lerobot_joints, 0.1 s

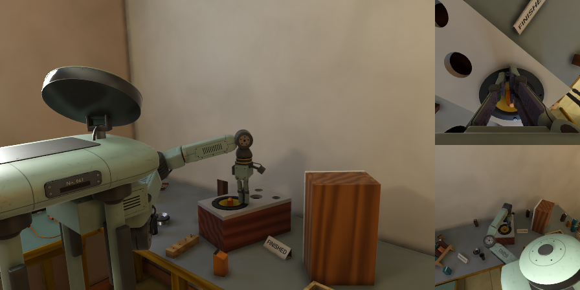R joints -46 106 77 88 74 103 23, 758 -3 174, 0 0 -100, -93 -36 0, 6. Torso joints 603. Base. Camera -331 -899 701, 71 67 -21, 69 -73 -3
{"j1.pos": -45.9, "j2.pos": 106.1, "j3.pos": 77.1, "j4.pos": 87.7, "j5.pos": 73.7, "j6.pos": 103.0, "j7.pos": 23.5, "grip.pos": 5, "t1.pos": 603.1, "forward.pos": 0.0, "left.pos": 0.0, "turn_left.pos": 0.0}

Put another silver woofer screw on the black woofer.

{"j1.pos": -45.4, "j2.pos": 106.1, "j3.pos": 77.5, "j4.pos": 87.1, "j5.pos": 74.3, "j6.pos": 102.8, "j7.pos": 51.8, "grip.pos": 0, "t1.pos": 603.6, "forward.pos": 0.0, "left.pos": 0.0, "turn_left.pos": 0.0}
